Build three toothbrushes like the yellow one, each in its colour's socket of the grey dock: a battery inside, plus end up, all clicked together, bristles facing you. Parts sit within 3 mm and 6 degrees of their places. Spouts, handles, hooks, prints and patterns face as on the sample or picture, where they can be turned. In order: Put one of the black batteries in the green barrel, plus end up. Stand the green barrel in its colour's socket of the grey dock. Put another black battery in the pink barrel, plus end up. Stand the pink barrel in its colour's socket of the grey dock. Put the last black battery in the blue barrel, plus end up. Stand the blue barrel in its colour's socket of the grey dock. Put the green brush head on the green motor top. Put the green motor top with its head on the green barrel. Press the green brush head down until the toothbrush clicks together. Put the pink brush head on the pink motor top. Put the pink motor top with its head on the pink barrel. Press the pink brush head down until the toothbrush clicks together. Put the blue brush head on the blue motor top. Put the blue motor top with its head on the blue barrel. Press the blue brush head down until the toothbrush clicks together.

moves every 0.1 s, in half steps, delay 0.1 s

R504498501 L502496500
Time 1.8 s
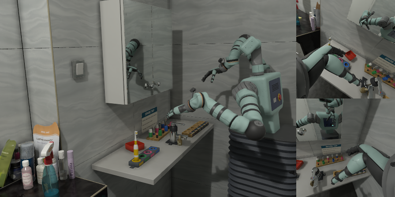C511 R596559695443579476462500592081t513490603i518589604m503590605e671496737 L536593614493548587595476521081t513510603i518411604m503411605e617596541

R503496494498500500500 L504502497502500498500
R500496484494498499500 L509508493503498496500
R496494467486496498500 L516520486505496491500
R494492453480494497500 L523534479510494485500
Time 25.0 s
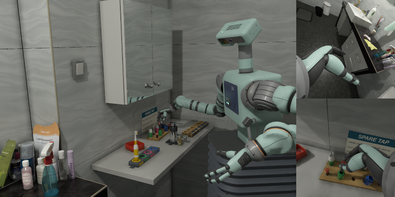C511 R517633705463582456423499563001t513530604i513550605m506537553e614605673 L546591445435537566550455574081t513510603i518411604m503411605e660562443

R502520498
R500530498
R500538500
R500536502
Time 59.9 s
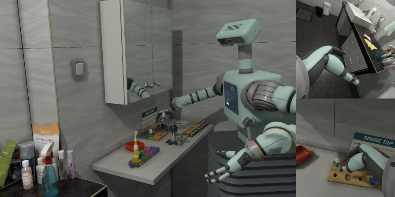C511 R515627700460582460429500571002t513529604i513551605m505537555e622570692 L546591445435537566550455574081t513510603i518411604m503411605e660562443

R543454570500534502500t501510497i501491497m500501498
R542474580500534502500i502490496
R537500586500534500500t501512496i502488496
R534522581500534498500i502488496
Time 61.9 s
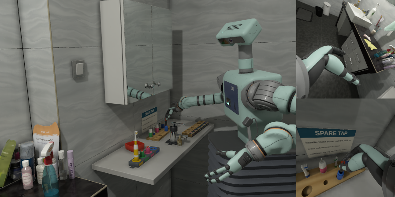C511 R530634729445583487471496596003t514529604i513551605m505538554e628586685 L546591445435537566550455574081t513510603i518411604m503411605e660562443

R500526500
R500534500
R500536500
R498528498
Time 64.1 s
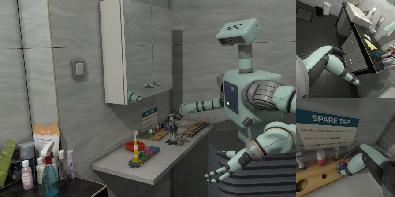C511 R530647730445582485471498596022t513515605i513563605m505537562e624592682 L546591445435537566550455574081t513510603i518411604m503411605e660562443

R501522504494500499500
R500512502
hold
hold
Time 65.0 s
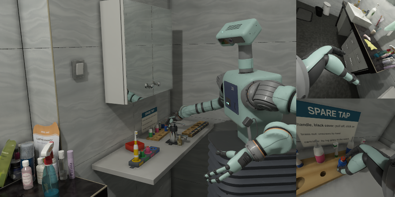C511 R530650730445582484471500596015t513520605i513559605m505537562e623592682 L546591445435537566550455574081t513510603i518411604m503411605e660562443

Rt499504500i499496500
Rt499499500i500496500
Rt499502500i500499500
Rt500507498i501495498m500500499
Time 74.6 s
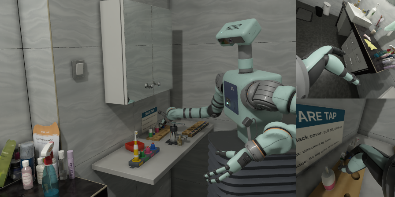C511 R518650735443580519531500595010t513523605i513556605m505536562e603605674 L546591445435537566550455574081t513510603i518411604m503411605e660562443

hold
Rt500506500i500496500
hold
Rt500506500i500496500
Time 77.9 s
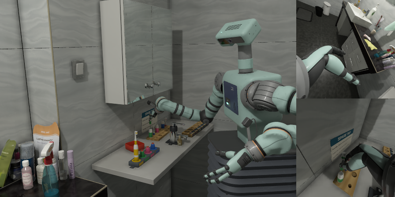C511 R500624698444580519532500595000t513532604i513549605m506538553e588612663 L546591445435537566550455574081t513510603i518411604m503411605e660562443

hold
hold
R500498498504500499500
R501500496508500499500
R503506496508500499500
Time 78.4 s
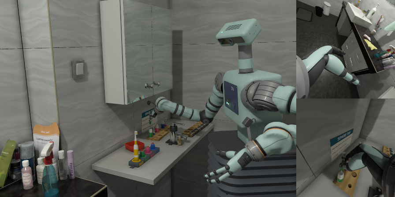C511 R500624698444580521532498595000t513532604i513549605m506538553e588612663 L546591445435537566550455574081t513510603i518411604m503411605e660562443

R503510496506500499500
R502514498
R500516500
R500516500
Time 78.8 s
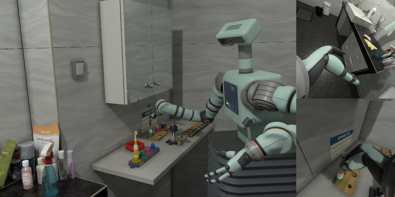C511 R501627697445580524532494595000t513532604i513549605m506538553e589613662 L546591445435537566550455574081t513510603i518411604m503411605e660562443

R502516500
hold
hold
hold
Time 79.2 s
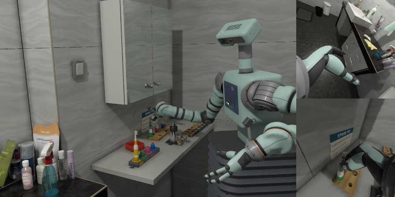C511 R501630697445580524532494595000t514532604i513549605m506538553e590613662 L546591445435537566550455574081t513510603i518411604m503411605e660562443

R500504502t501513495i502486494m500500499
R500506502t501514495i502485494
hold
Rt501515494
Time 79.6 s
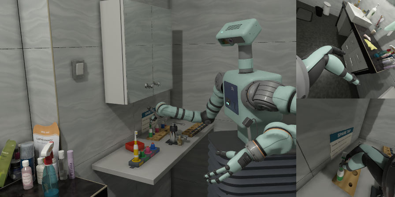C511 R501630697445580524532494595000t514532605i513549605m506538553e590613662 L546591445435537566550455574081t513510603i518411604m503411605e660562443

R500500500
hold
Rt501511496i502489496
Rt500504499i500496499
Rt500499500i500501500
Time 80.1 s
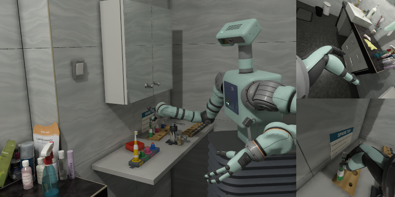C511 R501630697445580524532494595000t513531605i513550606m506538552e590613662 L546591445435537566550455574081t513510603i518411604m503411605e660562443

Rt500499500i500501500
Rt500498500i500502500
Rt500498500i500502500
Rt500493500i500505500m500500502
Ri499506500
Rt499495500i499503500m500500504
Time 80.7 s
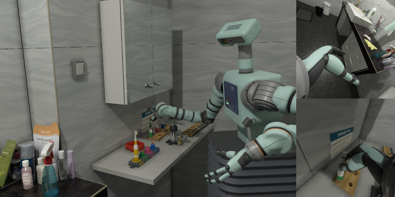C511 R501631697445580524532494595007t513527605i513554605m506537553e590613662 L546591445435537566550455574081t513510603i518411604m503411605e660562443

Rm500500505
R502496500i500499500m500499503
R510492497m500500502e509498505
R519488494t500498500i500501500m499500502
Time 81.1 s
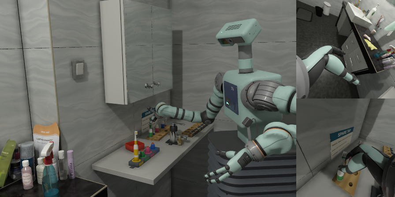C511 R501630697445580524532494595010t513523605i512556606m506537558e591613663 L546591445435537566550455574081t513510603i518411604m503411605e660562443

R525488491500508500500t500492500i500507500
R526492487500516500500i500507500m500500502e497524461
R520498488500524500500m500500502e480530441
R511504489498530500500m500500502e465528431
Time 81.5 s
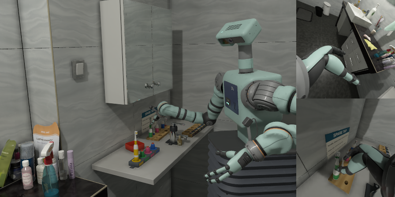C511 R506629695447580528539494592020t513517605i513562606m505537560e591617655 L546591445435537566550455574081t513510603i518411604m503411605e660562443

R505510491494532501500e455522430
R499512494494532503500m500500501e452514433
R495518493494528501500m500500501e453506441
R493520495496524499500e458500450
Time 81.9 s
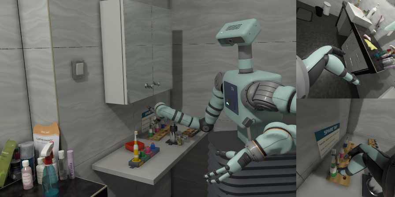C511 R507632693454581537561499579022t513515605i513563606m505537562e581620641 L546591445435537566550455574081t513510603i518411604m503411605e660562443

R495518495498518500500e468498464
R496512497500510500500e481498477
R498506500500504500500
hold
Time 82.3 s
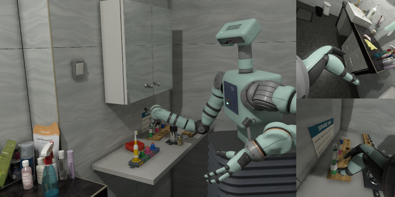C511 R506635692458581540568500573022t513515605i513563606m505537562e576620636 L546591445435537566550455574081t513510603i518411604m503411605e660562443

hold
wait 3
R504498503
hold
hold
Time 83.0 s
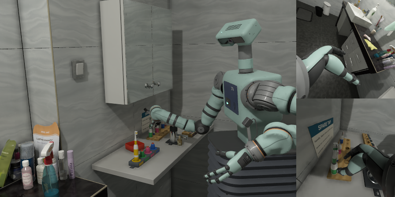C511 R506636693458581540568500573022t513515605i513563606m505537562e576620636 L546591445435537566550455574081t513510603i518411604m503411605e660562443

hold
R493508507
R488520515498502500500
R484530518
R481536520e483492504
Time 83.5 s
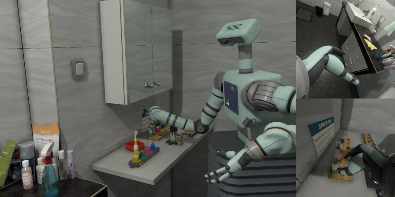C511 R504639695458582540569500572022t513515605i513563606m505537562e574619637 L546591445435537566550455574081t513510603i518411604m503411605e660562443

R484530518e486492502
R490520513
R497508506
hold
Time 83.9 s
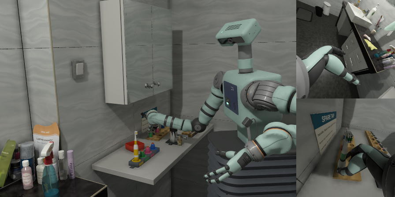C511 R501645698458582540569500572022t513515605i513563606m505537562e572618638 L546591445435537566550455574081t513510603i518411604m503411605e660562443

R502498500
Rt500506500i500494500
hold
Ri500494500
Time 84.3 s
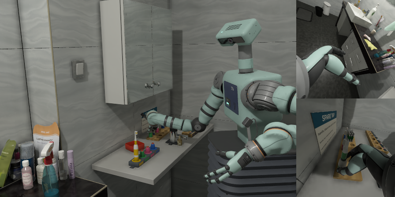C511 R501645698458582540569500572015t513520605i513558606m505537562e572618638 L546591445435537566550455574081t513510603i518411604m503411605e660562443

Rt500505500i500494500
Rt500505500i500494500
Rt500501499i500497499
Rt501508498i502491497m500500499
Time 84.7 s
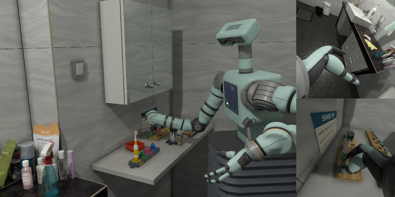C511 R501645698458582540569500572013t513521605i513555606m505537562e572618638 L546591445435537566550455574081t513510603i518411604m503411605e660562443

Rt502516495i503484494m500500497
Rt502521493i503480493
Rt502521493m500500497
Rm500500497
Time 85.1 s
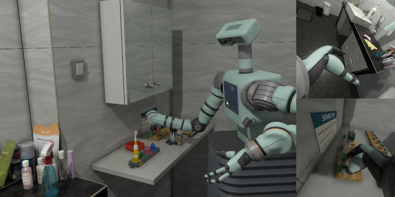C511 R501645698458582540569500572010t513523604i513554605m505537559e572618638 L546591445435537566550455574081t513510603i518411604m503411605e660562443

hold
Rm500500497
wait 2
R500484500m500500498
R500468500
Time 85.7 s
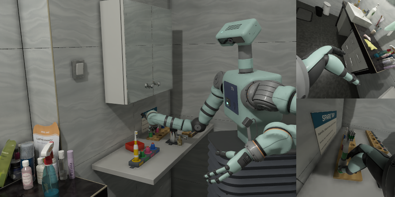C511 R500643698458582540569500572010t513523604i513554605m505537555e572618638 L546591445435537566550455574081t513510603i518411604m503411605e660562443

R501452494500494500500
R502440484500486500500m500501498
R502440472500476500500
R500448458500470500500e527512497
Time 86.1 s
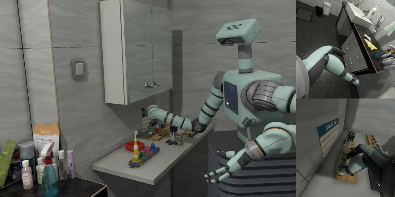C511 R500631692453582533558500581011t513523604i513554605m505538553e573619636 L546591445435537566550455574081t513510603i518411604m503411605e660562443

R498454441500466500500
R497456427500464500500
R497462415500466500500
R494466406500466500500e518512472
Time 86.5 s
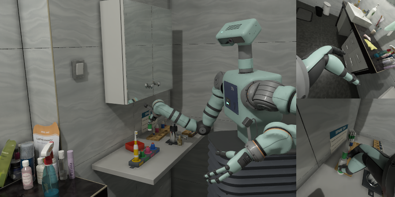C511 R499624678447582522538500592011t513523604i513554605m505538552e579622632 L546591445435537566550455574081t513510603i518411604m503411605e660562443

R492470404500466500500e515510476
R490476404500466500500e514506486
R488482404498466500500e512504502
R486488403498464500500e508500515
